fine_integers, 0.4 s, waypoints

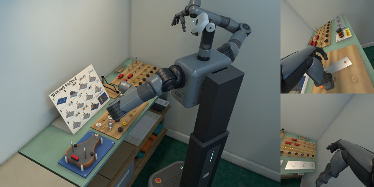R 551 -254 500, 0 0 -100, 100 0 0, 96, tips 17 -13 122, 29 106 123, 6 107 125, -18 107 121. L 484 193 61, -1 -1 -100, -82 58 0, 29, tips 17 -15 108, 27 -77 109, 6 -44 75, -13 -40 67. Base. Camera -789 952 1287, 65 -44 -62, -54 -84 3
55089,-25376,50050,-22227,-22195,6,9600,1683,-1271,12193,2906,10596,12349,560,10700,12461,-1797,10679,12108,48445,19341,6130,14349,-27800,38,2876,1729,-1536,10784,2676,-7731,10913,560,-4393,7523,-1309,-4022,6726,0,0,0

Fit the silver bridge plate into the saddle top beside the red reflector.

55058,-25343,50066,-22224,-22197,-3,9600,1682,-1266,12195,2905,10593,12351,560,10697,12462,-1797,10676,12109,49006,18385,3547,14788,-27608,-13,2903,1733,-1513,10782,2671,-7748,10937,560,-4395,7552,-1311,-4022,6737,4,4,1
